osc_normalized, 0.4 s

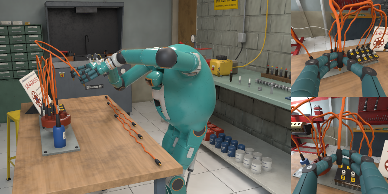R 605 -99 301, 95 24 -20, 24 -97 1, 9, tips 0 -14 144, 12 13 146, -12 12 145. L 587 112 304, 84 -27 -47, -30 -95 1, 10, tips 0 15 145, 12 -12 146, -12 -11 146. Base. Camera 813 1665 595, -33 -91 -25, -94 35 -1

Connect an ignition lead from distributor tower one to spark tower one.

[0.441, 0.098, -0.384, 0.015, -0.077, -0.068, 1.00, 0.000, 0.000, 0.000, 0.000, 0.000, 0.000, 0.000, 0.000, 0.000, 0.210, -0.082, -0.311, -0.078, -0.320, 0.029, 1.00, 0.000, -0.013, -0.010, 0.000, 0.010, -0.006, 0.000, 0.007, -0.003, 0.000, 0.000, 0.000]
